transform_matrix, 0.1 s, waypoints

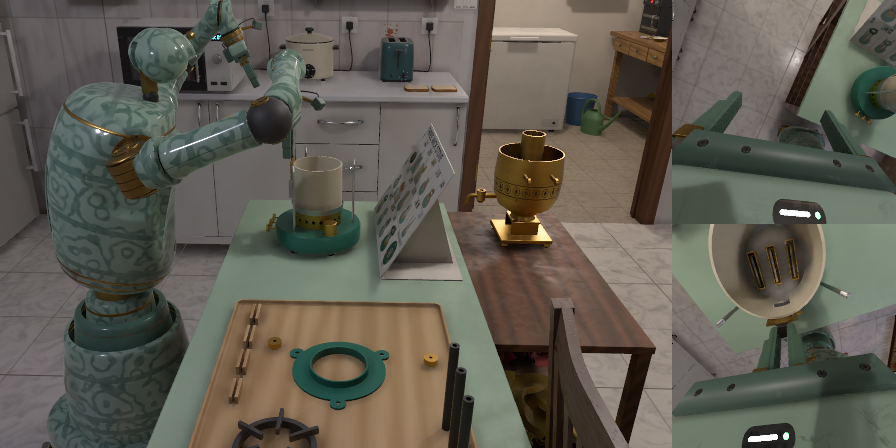R 465 -55 237, -1 0 -100, -34 -94 1, 11. L 415 342 346, 42 0 -91, -1 -100 0, 110. Base. Camera 294 -1541 705, 18 90 -41, 98 -19 1
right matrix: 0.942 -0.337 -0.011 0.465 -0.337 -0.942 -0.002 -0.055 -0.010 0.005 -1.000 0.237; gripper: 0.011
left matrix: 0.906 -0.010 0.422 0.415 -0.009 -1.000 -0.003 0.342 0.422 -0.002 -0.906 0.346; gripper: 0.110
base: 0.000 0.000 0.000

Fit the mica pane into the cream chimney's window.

right matrix: 0.941 -0.338 -0.012 0.466 -0.338 -0.941 -0.001 -0.056 -0.011 0.005 -1.000 0.232; gripper: 0.000
left matrix: 0.910 -0.010 0.415 0.415 -0.010 -1.000 -0.003 0.342 0.415 -0.002 -0.910 0.346
